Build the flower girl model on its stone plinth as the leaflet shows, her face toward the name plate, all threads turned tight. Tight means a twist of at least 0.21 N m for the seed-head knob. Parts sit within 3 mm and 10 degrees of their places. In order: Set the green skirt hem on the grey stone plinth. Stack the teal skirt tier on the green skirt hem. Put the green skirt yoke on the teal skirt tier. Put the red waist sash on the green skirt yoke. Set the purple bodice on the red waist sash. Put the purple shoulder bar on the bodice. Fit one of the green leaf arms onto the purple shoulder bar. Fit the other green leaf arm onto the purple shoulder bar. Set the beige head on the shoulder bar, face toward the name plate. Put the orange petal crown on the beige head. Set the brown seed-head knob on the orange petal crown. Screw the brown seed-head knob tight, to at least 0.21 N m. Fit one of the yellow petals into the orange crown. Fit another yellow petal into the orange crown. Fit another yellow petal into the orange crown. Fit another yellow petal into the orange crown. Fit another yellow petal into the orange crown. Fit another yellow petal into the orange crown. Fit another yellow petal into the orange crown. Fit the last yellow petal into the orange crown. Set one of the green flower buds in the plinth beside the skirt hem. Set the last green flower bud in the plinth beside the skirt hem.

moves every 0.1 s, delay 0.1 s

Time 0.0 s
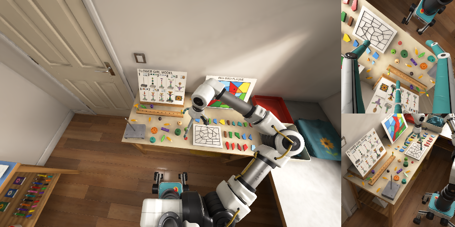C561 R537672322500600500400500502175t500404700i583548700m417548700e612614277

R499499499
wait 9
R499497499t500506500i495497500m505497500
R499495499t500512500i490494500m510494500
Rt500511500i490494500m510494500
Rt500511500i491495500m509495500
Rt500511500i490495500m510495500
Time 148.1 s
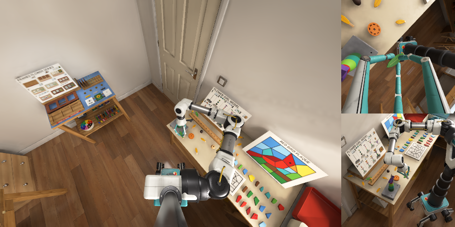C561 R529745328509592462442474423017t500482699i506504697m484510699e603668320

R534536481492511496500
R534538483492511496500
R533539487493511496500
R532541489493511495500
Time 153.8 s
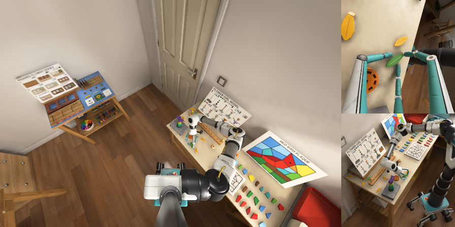C561 R555786316504581441417470454040t500474699i523513700m477514700e612687307

Rt500505500i495497500m505497500
Rt500505500i496497500m504497500
Rt500505498i495497498m506496498
Rt500505498i494497498m507496497
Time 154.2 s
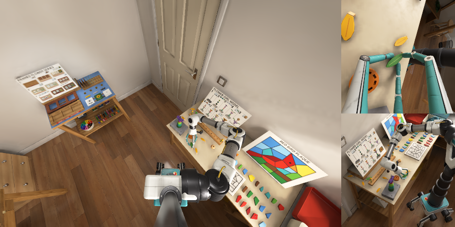C561 R555786316504581441417470454027t500480700i517510700m483510700e612687307

Rt500505499m506495498
Rm504495499
Rm503494499
hold
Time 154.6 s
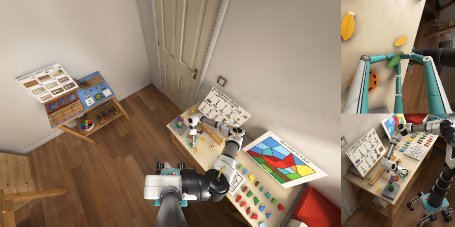C561 R555786316504581441417470454021t500482699i511507698m485511699e612687307

hold
R499492499i499499500m504493498
R499486499
R499482499t500505498m505493498
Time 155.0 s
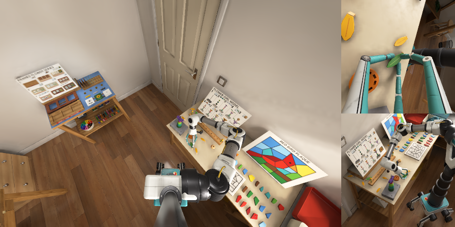C561 R555785316504580441417470454021t500481700i511507698m485511699e612687307

R499482499
R499487499
hold
Ri499499500
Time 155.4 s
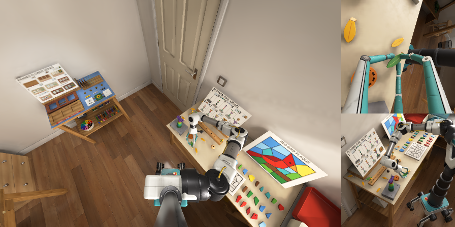C561 R555780316504581441417470453020t500482699i510506698m485510699e614685306

Rt500506499
Rm506492498
R498498500i499500499m506492497
R496491500501498501500
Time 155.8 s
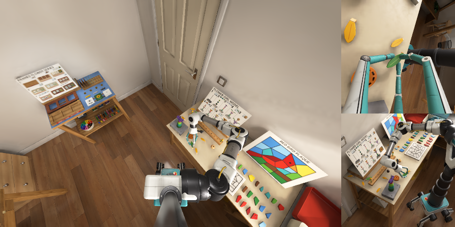C561 R555779316504581441417470454019t500482699i510505698m484510700e614684306

R491481500503496502500
R477465503506493503500
R464452506508491504500
R454444512508490505500t500507498m506491497
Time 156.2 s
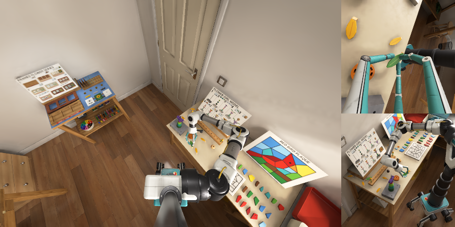C561 R552774317504583444419470449018t500482699i509505697m485510699e614682307

R451443516508489505500i499499500
R451444521507489504500
R453445525507489504500e470473527
R456446530507490504500
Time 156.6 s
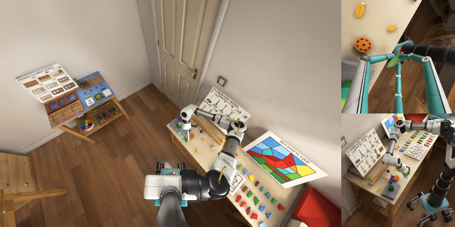C561 R535755323506588453429471436018t500482699i508505697m485510699e607674315

R460447535507490504500
R464448540507489503500
R467449545507489503500
R472452550508489503500t500506498i501501500m505492498
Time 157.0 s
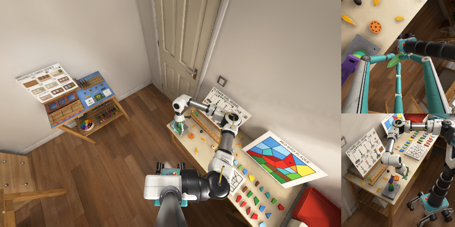C561 R522736336508592462439474425018t500482699i508504697m485510699e595664324

R478456554508489503500e466465514
R486464559508488502500e468462511
R492473562509487502500t500507498m506491497
R499488557509488501500i499499500
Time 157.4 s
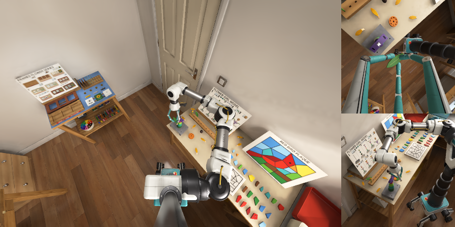C561 R514721356509595471451479415018t500482699i509505697m484510700e582652330

R503501547508489501500
R504514532507491501500
R503521519506492501500
R502522508
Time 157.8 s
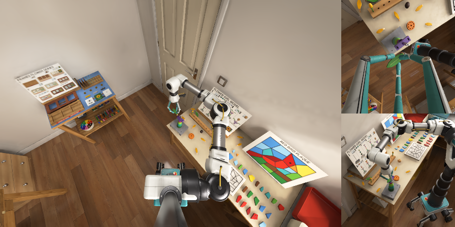C561 R514720375511598481464486408018t500482699i508504697m484510700e575648331

R501518502503497500500
R500511499
hold
hold
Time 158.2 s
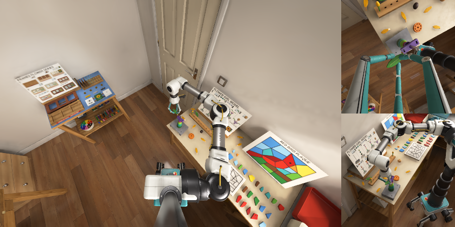C561 R515727377511598485469489406018t500482699i508504697m484510700e576651331

hold
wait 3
R500499497
R502500495
R503501494500500501500
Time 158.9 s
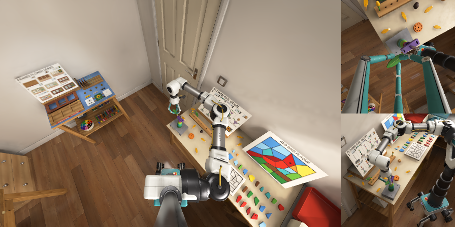C561 R515727377511598486469490406018t500482699i508504697m484510700e576651331

R504502494
R503502495
R501502496
hold
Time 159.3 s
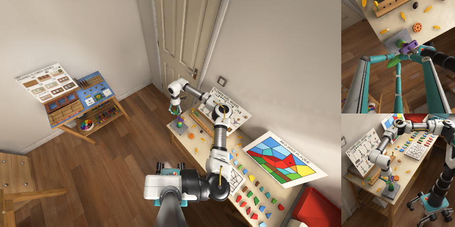C561 R517728375510598486469490406018t500482699i508504697m484510700e579652331

R499502498
R499502499
R499503499
R499502499
